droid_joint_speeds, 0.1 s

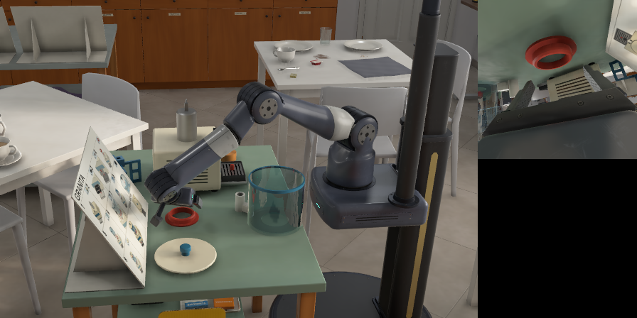R joints -23 72 44 -36 99 -43, 585 83 56, -24 -73 -64, 95 -31 0, 100. Torso joints 422. Base. Camera 622 1689 951, -11 -90 -43, -99 12 1

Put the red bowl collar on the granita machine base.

[0.02, 0.18, -0.04, 0.00, -0.12, 0.07, 0.09, 0.000, 0.000, 0.000, 0.00]
